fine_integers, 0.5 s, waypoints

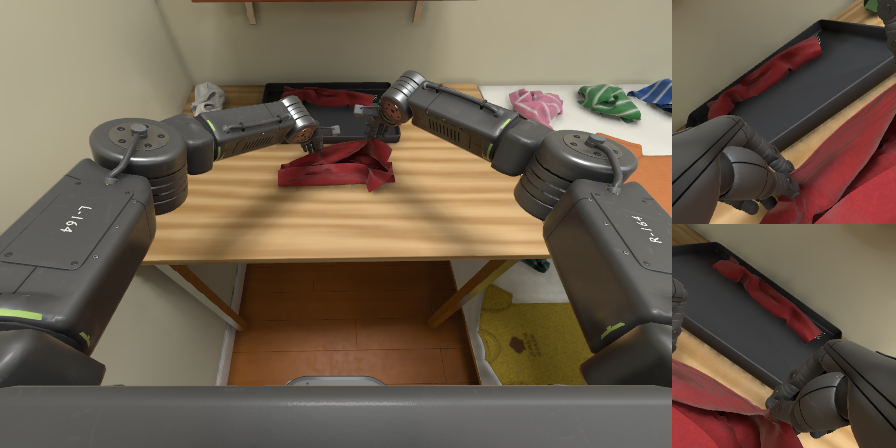R 700 -85 945, -1 17 -99, 100 2 0, 0, tips 12 40 104, 19 43 106, 4 42 107, -10 38 102, -23 40 92. L 700 44 897, 1 -17 -99, -100 -1 0, 0, tips 12 -39 105, 18 -45 106, 2 -39 105, -11 -38 102, -23 -40 92. Base. Head 0 57. Camera 126 -1 1435, 54 0 -84, 0 -100 0
69991,-8476,94477,-21147,-21470,-1759,0,1215,3977,10362,1851,4263,10569,406,4241,10693,-1037,3789,10244,-2314,3984,9152,70026,4361,89728,21493,-21238,1825,0,1227,-3914,10468,1811,-4477,10629,203,-3867,10548,-1085,-3800,10169,-2328,-3975,9203,0,0,0,-7,9986

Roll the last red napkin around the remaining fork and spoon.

70096,-8337,94971,-21280,-21425,-1670,0,1611,6641,8808,1574,2562,9752,418,3063,10005,-1037,3782,10244,-2279,4002,9122,70327,4824,92511,21555,-21300,1673,20,1725,-7038,8793,1571,-2305,9583,489,-2981,10029,-1085,-3793,10169,-2319,-3971,9203,1,-3,0,-13,9983
